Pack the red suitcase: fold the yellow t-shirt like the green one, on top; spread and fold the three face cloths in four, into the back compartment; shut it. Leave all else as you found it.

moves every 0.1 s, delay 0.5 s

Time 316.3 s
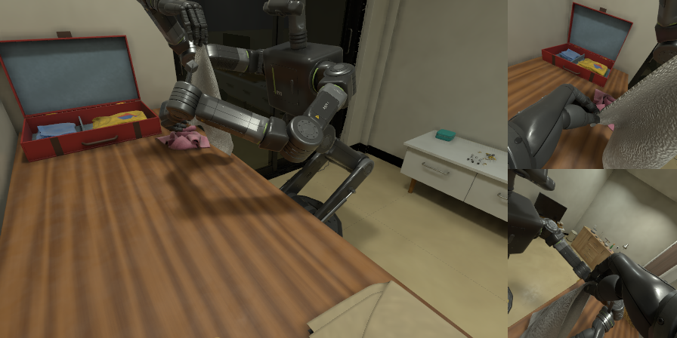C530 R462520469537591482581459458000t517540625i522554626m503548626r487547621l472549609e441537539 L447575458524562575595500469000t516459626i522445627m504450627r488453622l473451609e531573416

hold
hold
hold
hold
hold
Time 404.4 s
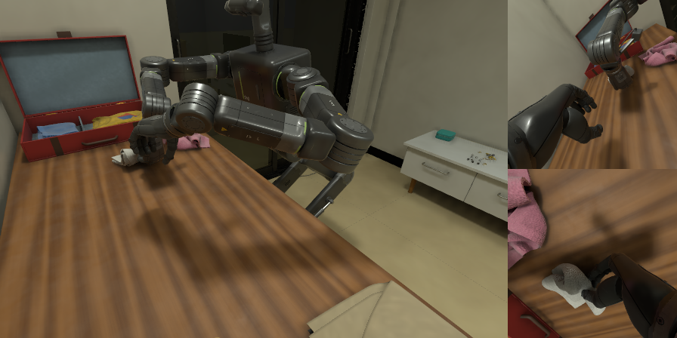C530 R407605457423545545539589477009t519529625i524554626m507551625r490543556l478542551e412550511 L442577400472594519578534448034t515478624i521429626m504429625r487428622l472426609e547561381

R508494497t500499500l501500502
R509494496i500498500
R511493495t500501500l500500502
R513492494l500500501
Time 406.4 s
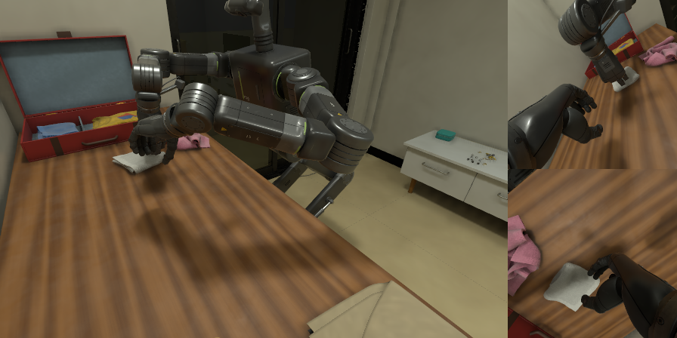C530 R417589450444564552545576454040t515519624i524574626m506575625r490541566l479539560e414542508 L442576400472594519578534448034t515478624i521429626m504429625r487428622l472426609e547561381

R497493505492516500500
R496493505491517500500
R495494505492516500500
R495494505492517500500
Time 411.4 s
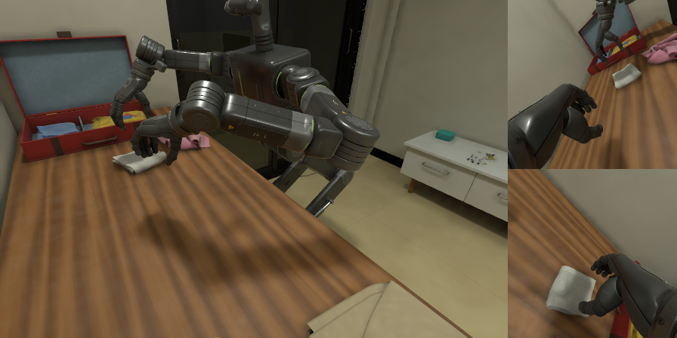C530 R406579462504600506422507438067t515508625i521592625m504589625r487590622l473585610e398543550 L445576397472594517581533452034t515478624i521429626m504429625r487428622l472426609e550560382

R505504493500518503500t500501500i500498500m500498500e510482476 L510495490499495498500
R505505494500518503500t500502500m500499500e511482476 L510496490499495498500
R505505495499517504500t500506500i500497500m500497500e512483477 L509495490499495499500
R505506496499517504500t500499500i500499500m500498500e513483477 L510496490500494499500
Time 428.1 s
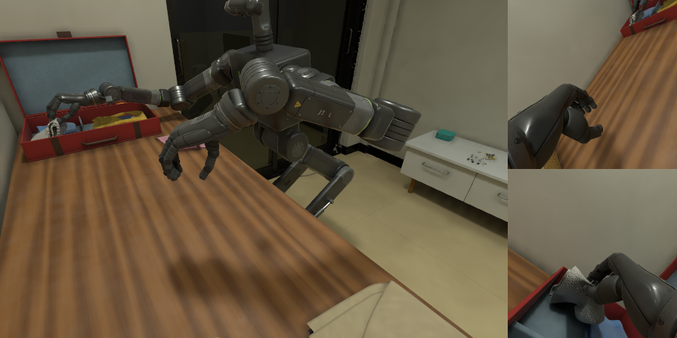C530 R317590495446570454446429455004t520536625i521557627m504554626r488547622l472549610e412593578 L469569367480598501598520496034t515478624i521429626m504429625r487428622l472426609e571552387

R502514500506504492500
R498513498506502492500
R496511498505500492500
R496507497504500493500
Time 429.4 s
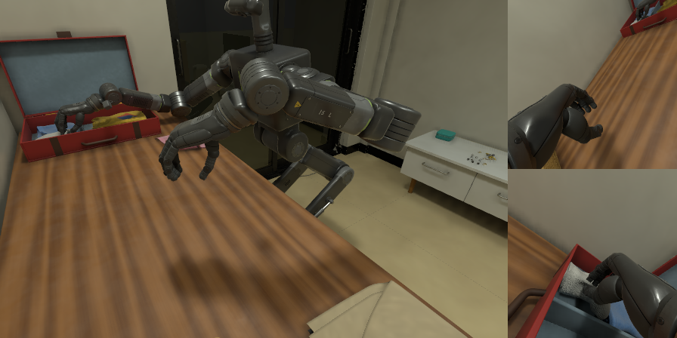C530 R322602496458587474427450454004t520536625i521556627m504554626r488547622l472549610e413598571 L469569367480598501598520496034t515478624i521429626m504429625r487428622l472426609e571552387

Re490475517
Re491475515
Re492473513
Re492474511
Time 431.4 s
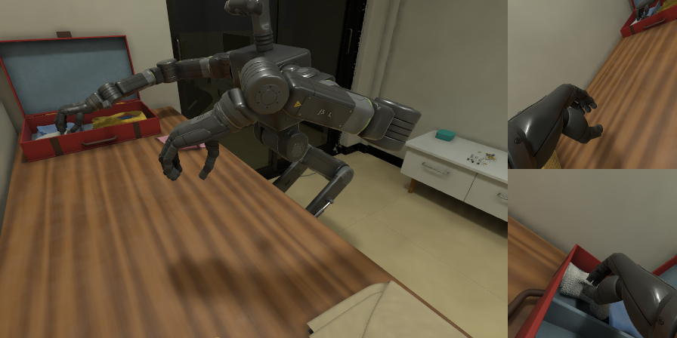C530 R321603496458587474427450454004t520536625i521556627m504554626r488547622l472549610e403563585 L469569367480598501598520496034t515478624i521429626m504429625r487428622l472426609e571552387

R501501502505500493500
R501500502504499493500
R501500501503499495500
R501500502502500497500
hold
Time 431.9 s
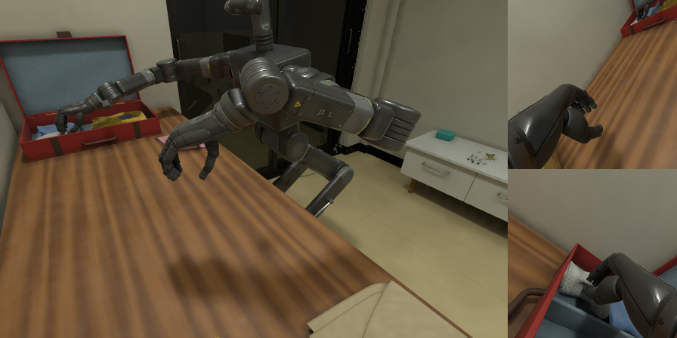C530 R322603496460588475425453453004t520535625i521556627m504554626r488547622l472549610e403562584 L469569367480598501598520496034t515478624i521429626m504429625r487428622l472426609e571552387

R501499501
hold
hold
hold
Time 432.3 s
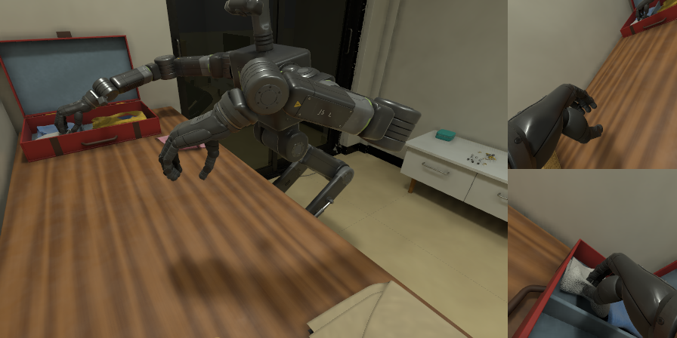C530 R322604496467592479422461451004t520535625i521556626m504554626r488547622l472549610e402558582 L469569367480598501598520496034t515478624i521429626m504429625r487428622l472426609e571552387

Rt497514495i500491497m500498498r499503501l499504500
Rt496501498i500503499m500508500r499511501l498511501
Rt496489499i500513499m500512499r499521501l499523501
Rt496487499i500519500m500516500r499524501l501523500
Rt497485500i500515499m500514500r501515499l502515499
Rt498493500i500507499m500508500r501507499
Rt499498500i500500499m500503500l501502499
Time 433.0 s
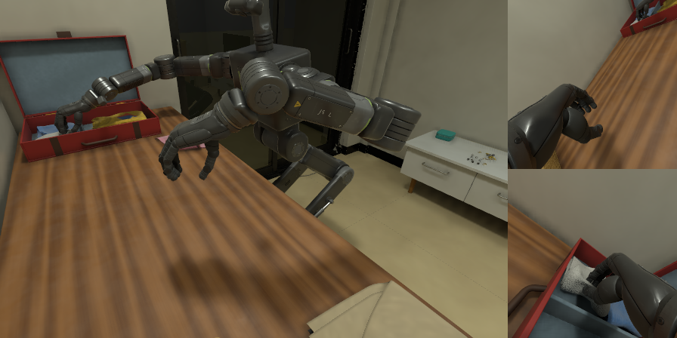C530 R322604497469593481421463450005t520535625i521556626m504553626r488548622l472549610e402558582 L469569367480598501598520496034t515478624i521429626m504429625r487428622l472426609e571552387

Rt500501500
hold
R500498501
hold
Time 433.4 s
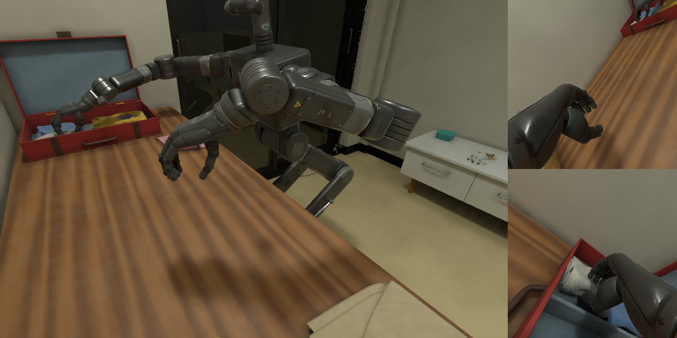C530 R322604496469593481421463450033t516523624i521573626m504569625r487571623l472573610e402558582 L469569367480598501598520496034t515478624i521429626m504429625r487428622l472426609e571552387

R500497501e499496499
R501496501
R501495501
R501495501
R501495500
R500494500
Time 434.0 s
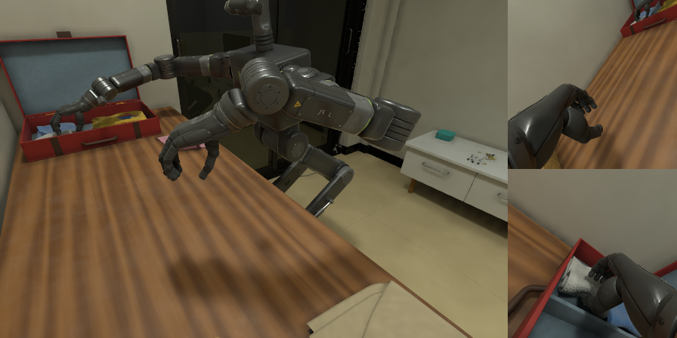C530 R322604497469593481421463450036t515521624i521573625m504572625r488573622l473575609e402558582 L469569367480598501598520496034t515478624i521429626m504429625r487428622l472426609e571552387

R500493500
R500490501
R501487501
R502483501
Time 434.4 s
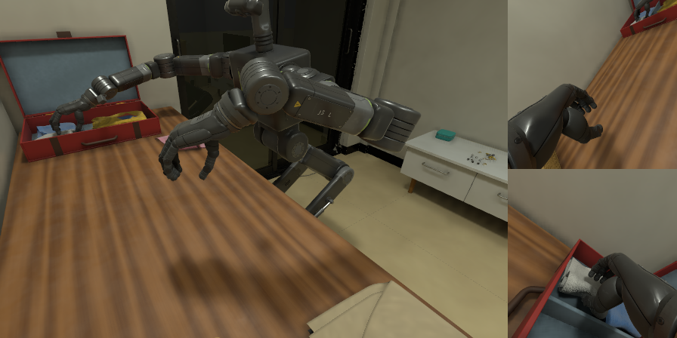C530 R322602497469593481421463450036t515521624i521573625m504572625r488573622l473575609e402556582 L469569367480598501598520496034t515478624i521429626m504429625r487428622l472426609e571552387

R503481501500500499500
R505475502501500497500
R506469504503500496500
R507465508504500494500
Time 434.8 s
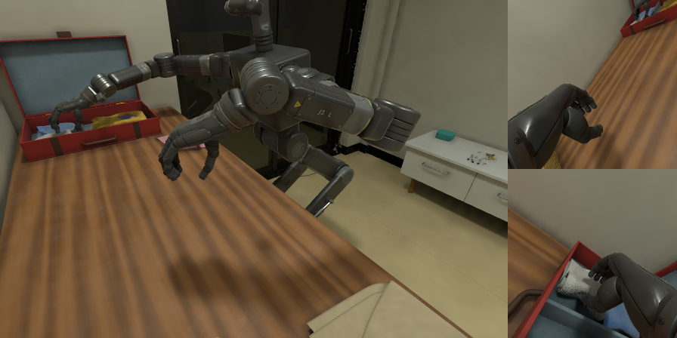C530 R322600496469593481421463450036t515521624i521573625m504572625r488573622l473575609e402556582 L469569367480598501598520496034t515478624i521429626m504429625r487428622l472426609e571552387

R507465513505500492500e501479500
R506467518505500491500e501479500
R505469521506500491500
R504477521505500493500
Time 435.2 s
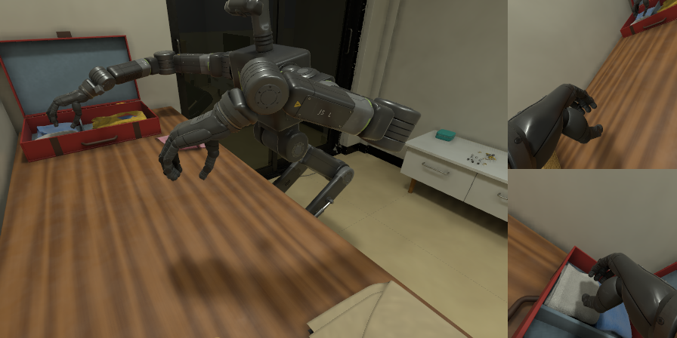C530 R323593497470593481421464450036t515521624i521573625m504572625r488573622l473575609e402553583 L469569367480598501598520496034t515478624i521429626m504429625r487428622l472426609e571552387

R503482517503500495500
R502491511502500497500
R501494505
hold
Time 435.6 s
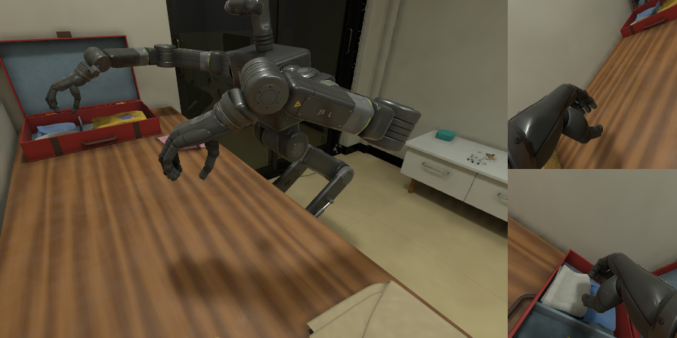C530 R325581500478596486418474449036t515521624i521573625m504572625r488573622l473575609e402545584 L469569367480598501598520496034t515478624i521429626m504429625r487428622l472426609e571552387

hold
hold
R508495501500497499500 L495499508500501500500
R517490500500492499500 L489500515500503500500
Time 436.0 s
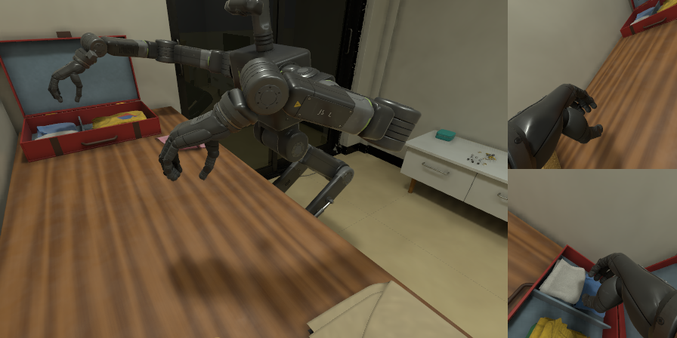C530 R327573507486599491416484447036t515521624i521573625m504572625r488573622l473575609e403542585 L469569367480598501598520496034t515478624i521429626m504429625r487428622l472426609e571552387

R526485499501488499500 L482501524500504499500
R533484498501485499500 L477501530500505499500
R536484498502483498500 L474501533499506499500
R537486498501483498500 L474502533499506500500
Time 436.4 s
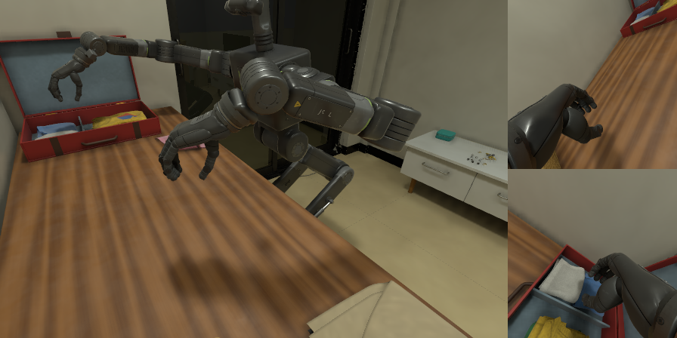C530 R327573508487599492416485447036t515521624i521573625m504572625r488573622l473575609e403541585 L469569367480598501598520496034t515478624i521429626m504429625r487428622l472426609e571552387

R537490498501483498500 L475502533500505500500e477501494
R538493497501483499500 L475502533500505499500
R537496497501483499500 L475501533500506499500
R537500497501483499500 L474502533500506499500
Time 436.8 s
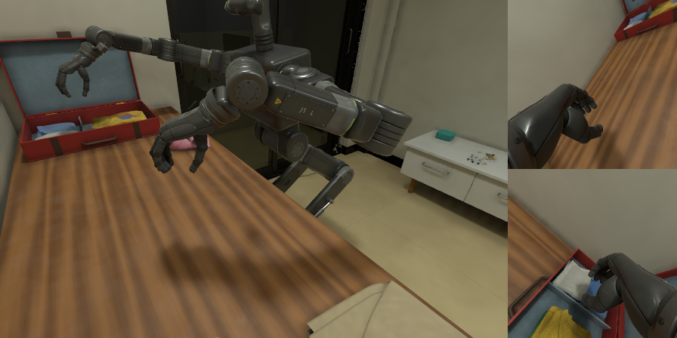C530 R338567507490599491426487434036t515521624i521573625m504572625r488573622l473575609e405541589 L461570377481598502598519490034t515478624i521429626m504429625r487428622l472426609e566553385

R537502497500483499500 L474502533500506500500
R537502497500483500500 L474501533500505500500
R537504497500483500500e505500509 L475501532500505500500
R537505497500483499500e504501507 L475501532499506499500e467499499
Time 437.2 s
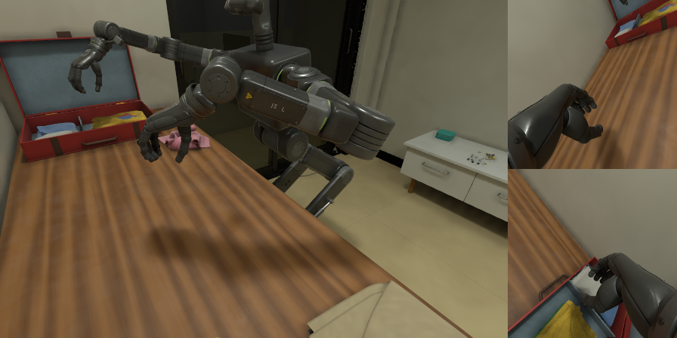C530 R351564506493599491441489420036t515521624i521573625m504572625r488573622l473575609e407541594 L452571388482598503597518484034t515478624i521429626m504429625r487428622l472426609e556554382

R537508496500483499500 L475502532500506499500
R537510496500482499500 L474502533500506500500
R537513496500482500500 L475502533500505500500
R536514496500484500500 L476502531499505500500
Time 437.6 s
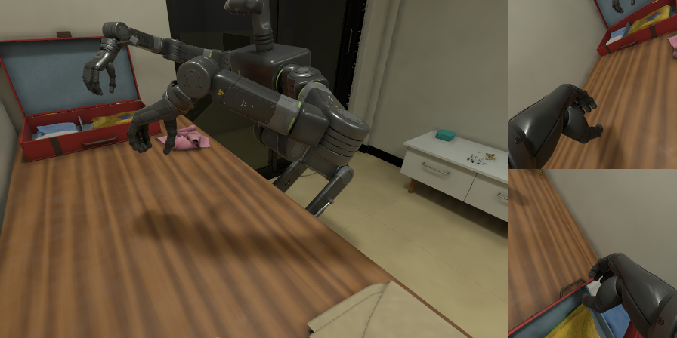C530 R367565504496599491464490407036t515521624i521573625m504572625r488573622l473575609e409543598 L440572402484599504596517476034t515478624i521429626m504429625r487428622l472426609e544556381

R530513496500487500500 L481501526500504500500
R522509497500490499500 L486500518500503500500
R512504498 L494499509
L498499503500501500500
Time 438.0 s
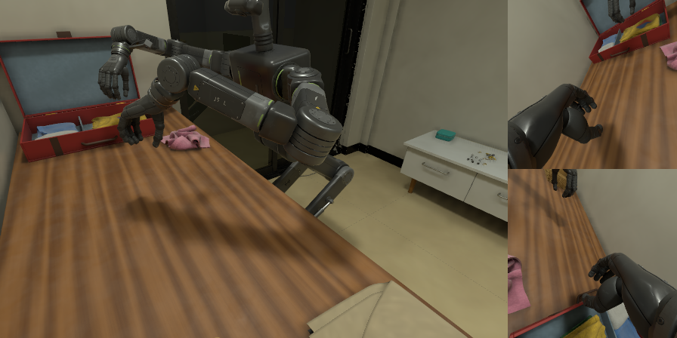C530 R381569503498600490487490401036t515521624i521573625m504572625r488573622l473575609e411544600 L430573415485599505593516468034t515478624i521429626m504429625r487428622l472426609e530556381

hold
R501499500
hold
hold
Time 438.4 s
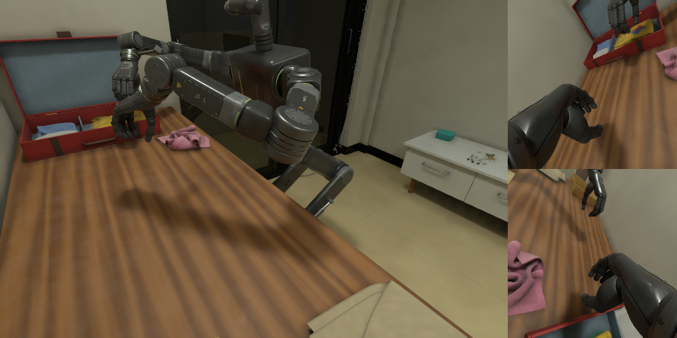C530 R392574501500600490504490401036t515521624i521573625m504572625r488573622l473575609e411546602 L422574424486599505592515463034t515478624i521429626m504429625r487428622l472426609e519557383

L502499500
L502499499
R501499499
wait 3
B499500499
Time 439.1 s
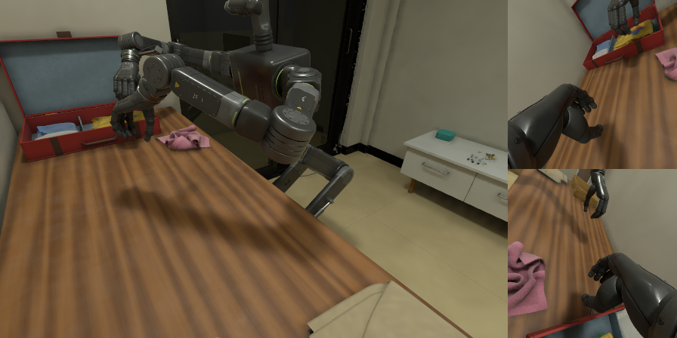C530 R392574501501600490504490401036t515521624i521573625m504572625r488573622l473575609e411546601 L422574425486599505592515463034t515478624i521429626m504429625r487428622l472426609e518557383

B492503493
B479508481
B464513467
B453518456
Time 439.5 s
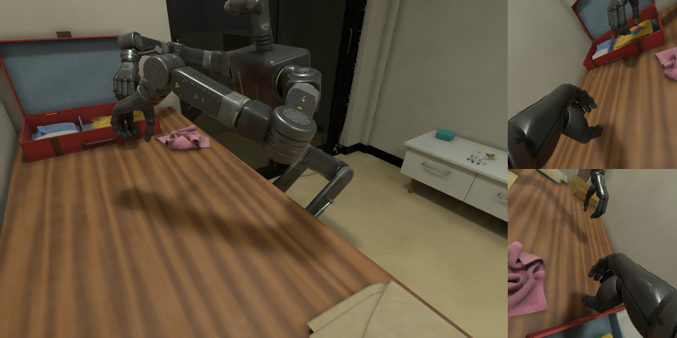C530 R392574501501600490504490401036t515521624i521573625m504572625r488573622l473575609e411546601 L422574424486599506592515463034t515478624i521429626m504429625r487428622l472426609e518557383

B446521449
B444522448
R499501498500500500500 B448520451
B457517459
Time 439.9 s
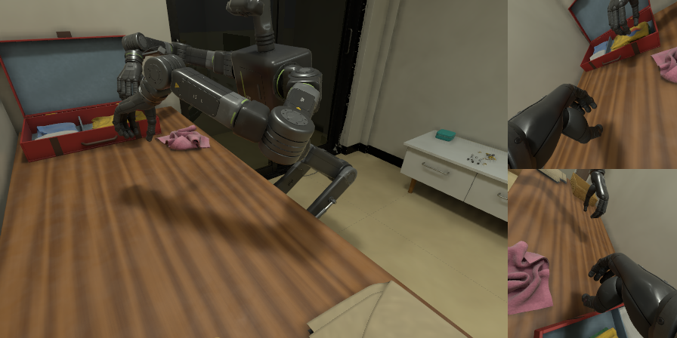C530 R396575506501600491500491400036t515521624i521573625m504572625r488573622l473575609e416546605 L423575429487599506590514460034t515478624i521429626m504429625r487428622l472426609e519557384

B469512470
B482507483
hold
hold
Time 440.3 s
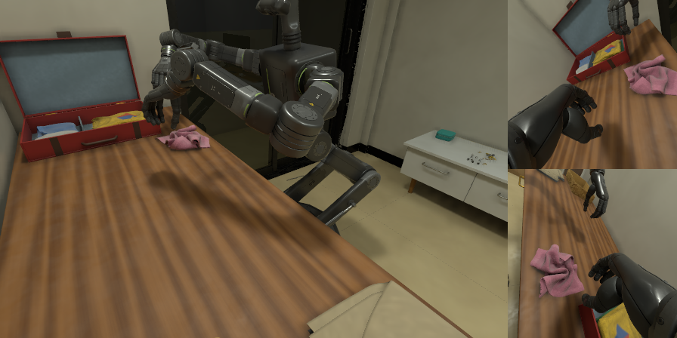C530 R421574529499600490486490401036t515521624i521573625m504572625r488573622l473575609e452546622 L437574448487599508583515447034t515478624i521429626m504429625r487428622l472426609e523557390

hold
hold
hold
hold
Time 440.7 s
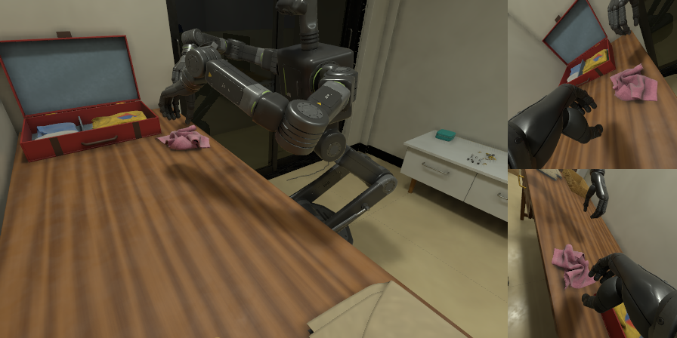C530 R434574539498599490479490403036t515521624i521573625m504572625r488573622l473575609e476546631 L444574457488599509579515441034t515478624i521429626m504429625r487428622l472426609e526557393

hold
hold
hold
hold
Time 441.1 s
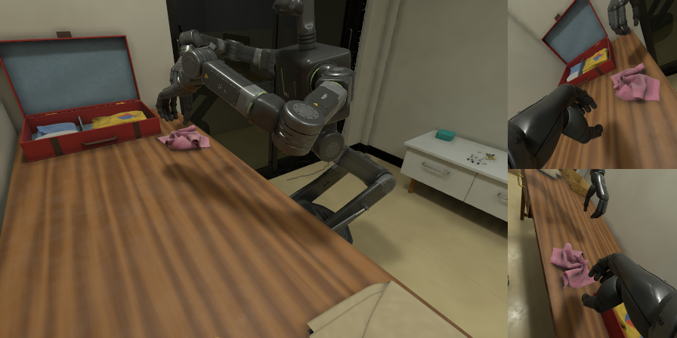C530 R432574538498600490479490403036t515521624i521573625m504572625r488573622l473575609e476546631 L443574457488599509579515441034t515478624i521429626m504429625r487428622l472426609e525557393

hold
Lt500501500i500498500m500499500
Lt500509502i501489502m500493501r500506497l501502500
Lt500521502i501478502m501481502r501520484l503516495
